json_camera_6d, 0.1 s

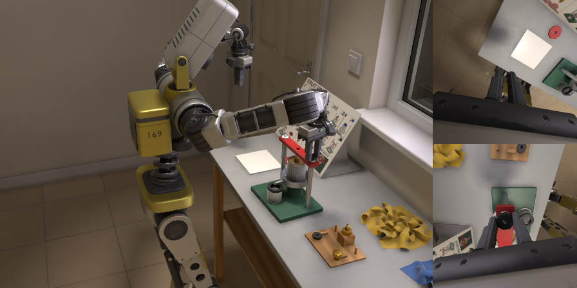R 326 39 1660, 1 88 48, -81 29 -51, 29. L 92 -255 2020, 0 88 48, 61 38 -70, 12. Base. Camera 1074, -1 -88 -48
{"right": {"position": [0.326, 0.039, 1.660], "rotation": [0.588, 0.386, -0.711, -0.809, 0.290, -0.511], "gripper": 0.029}, "left": {"position": [0.092, -0.255, 2.020], "rotation": [0.792, -0.296, 0.534, 0.611, 0.379, -0.695], "gripper": 0.012}, "base": [0.000, 0.000, 0.000]}

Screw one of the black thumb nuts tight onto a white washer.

{"right": {"position": [0.325, 0.039, 1.660], "rotation": [0.182, 0.476, -0.861, -0.983, 0.094, -0.156], "gripper": 0.000}, "left": {"position": [0.092, -0.255, 2.019], "rotation": [0.792, -0.296, 0.534, 0.610, 0.379, -0.696], "gripper": 0.012}, "base": [0.000, 0.000, 0.000]}
